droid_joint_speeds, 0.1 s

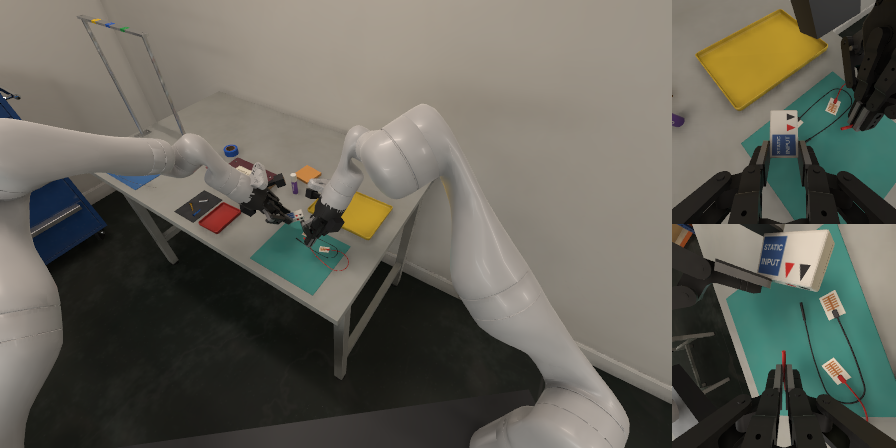R joints 35 53 32 76 -60 69 43, 584 -8 71, -9 46 -88, 42 -78 -45, 3. L joints -7 56 -30 74 -16 42 83, 670 65 91, 11 -60 -79, -98 -18 0, 29. Camera 23 -10 742, 67 -8 -74, -12 -99 0

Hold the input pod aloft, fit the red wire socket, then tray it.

[-0.56, 0.23, -0.30, -0.25, -0.50, 0.44, -0.43, 1.00, 0.04, -0.01, 0.00, 0.04, -0.01, -0.06, -0.03, 1.00]
